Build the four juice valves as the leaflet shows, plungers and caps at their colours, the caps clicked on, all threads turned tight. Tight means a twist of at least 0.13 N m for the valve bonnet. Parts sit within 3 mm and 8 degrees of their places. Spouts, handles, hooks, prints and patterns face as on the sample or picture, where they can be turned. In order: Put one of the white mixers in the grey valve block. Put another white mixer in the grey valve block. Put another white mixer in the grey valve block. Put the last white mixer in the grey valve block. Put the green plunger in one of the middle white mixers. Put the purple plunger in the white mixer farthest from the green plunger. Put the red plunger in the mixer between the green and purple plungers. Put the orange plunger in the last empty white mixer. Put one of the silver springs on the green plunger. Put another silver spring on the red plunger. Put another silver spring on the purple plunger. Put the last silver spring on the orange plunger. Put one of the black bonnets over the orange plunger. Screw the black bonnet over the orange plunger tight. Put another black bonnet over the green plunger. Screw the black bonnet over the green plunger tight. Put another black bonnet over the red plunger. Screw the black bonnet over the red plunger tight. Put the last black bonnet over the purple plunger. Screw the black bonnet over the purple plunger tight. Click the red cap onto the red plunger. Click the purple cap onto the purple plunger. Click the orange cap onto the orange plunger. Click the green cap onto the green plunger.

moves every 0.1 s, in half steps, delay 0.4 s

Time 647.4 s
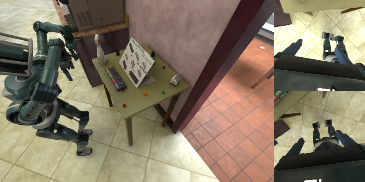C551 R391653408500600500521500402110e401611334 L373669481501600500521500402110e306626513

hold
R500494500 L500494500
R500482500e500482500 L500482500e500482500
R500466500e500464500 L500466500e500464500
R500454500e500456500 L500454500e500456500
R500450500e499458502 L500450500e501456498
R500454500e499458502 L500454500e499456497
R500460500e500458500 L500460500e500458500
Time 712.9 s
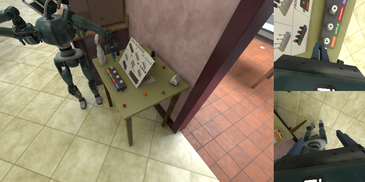C551 R298640481500600501406500467110e227606470 L449688493513596477410501457006e375602502

L503510479
hold
hold
hold
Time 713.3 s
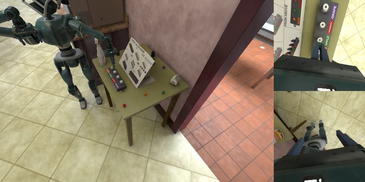C551 R298640481500600501406500467110e227606470 L449689476513596477410501457006e373608497

hold
hold
hold
L500512500e505498503
L500524500
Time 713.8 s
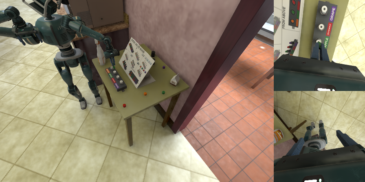C551 R298640481500600501406500467110e227606470 L449690475513596476410501457006e373609497

L500530500
L500532500
L500526500
L500518500
L500510500
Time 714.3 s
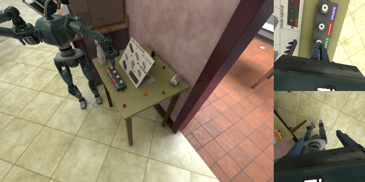C551 R298640481500600501406500467110e227606470 L449693475513596476410501457006e375609497

hold
hold
L500508500
L500516500
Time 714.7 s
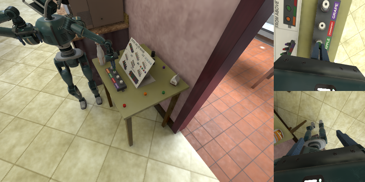C551 R298640481500600501406500467110e227606470 L449698475513596476410501457006e376612496

L500518500
L500516500500500500510
hold
L500502500
hold
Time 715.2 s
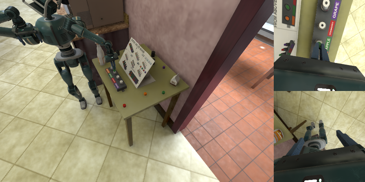C551 R298640481500600501406500467110e227606470 L449701475513596476410501457006e377613495

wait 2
L501480502
L500458508
L501438527
L503428551
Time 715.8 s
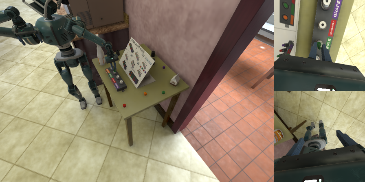C551 R298640481500600501406500467110e227606470 L449702475513596476410501457016e377613495

L506436577e498448532
L507452595e509448535
L508470608e518454537
L507482612e526462536
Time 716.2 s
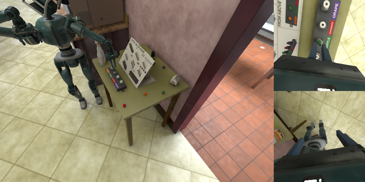C551 R298640480500600501406500467110e227606470 L449692479513596476410501457016e374607499

L510490613e535466538
L512494615e544470540
L514500614e551474544
L518502613e559478548
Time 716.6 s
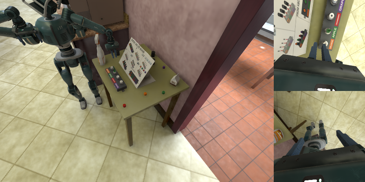C551 R298640481500600501406500467110e227606469 L451683498513596476410501456016e376598505

L524504614e563484551
L526508613e569490556
L532512610e572496561
L535514609e573502563
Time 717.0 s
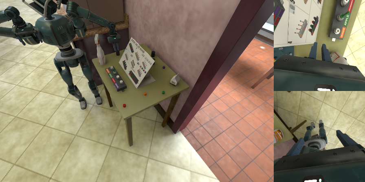C551 R298640481500600501406500467110e227606470 L454682523513596476410501456016e386591514

L539518607e574510567
L542522603e573518570
L543528600e568526569
L542534594502500499503e564532568
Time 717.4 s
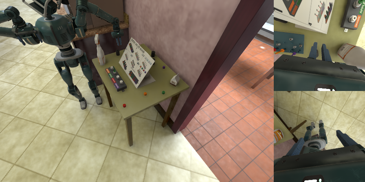C551 R298640481500600501406500467110e227606470 L459683548513596476410501456016e401588527

L537542583
L531548570
L520548544
L510540520
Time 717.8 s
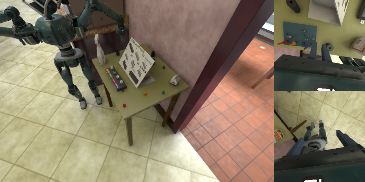C551 R298640481500600501406500467110e227606469 L470689574512596476410501457016e421594546

L503522505
hold
hold
hold
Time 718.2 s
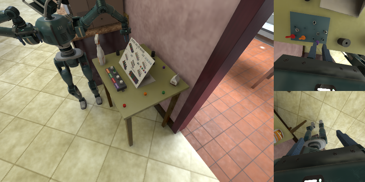C551 R299640481500600501406500467110e227606469 L475700587512596476410501457019e429602556

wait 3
L500514500
L500528500
L501536502
L501540502
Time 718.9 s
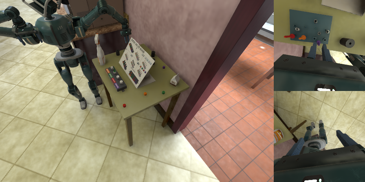C551 R298640481500600501406500467110e227606469 L476701588513596477410501457019e430602556

L500536500
L499528498
L500516500
hold
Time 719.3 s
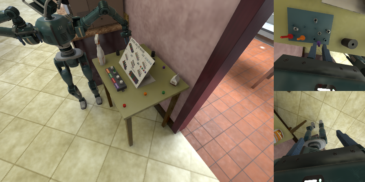C551 R298640481500600501406500467110e227606469 L476708588513596477410501457019e432605559

hold
L500498500500500500488
hold
L500500500
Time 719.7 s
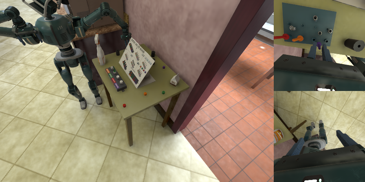C551 R298640481500600501406500467110e227606469 L476713588513596477410501457019e434607560

hold
L500500500500500500497
hold
hold
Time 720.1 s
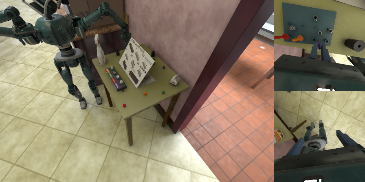C551 R298640481500600501406500467110e227606469 L476713588513596477410501457008e434607560

L500500500500500500506
hold
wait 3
L500480500
L497456497
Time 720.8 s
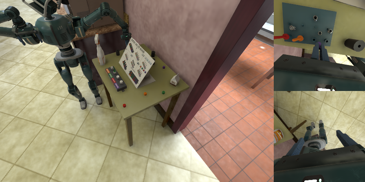C551 R298640481500600501406500467110e227606469 L476713588513596477410501457006e434607560

L488438478
L478430458e456450458
L465442433500502500500
L453460411498504501500
L446476401499504502500
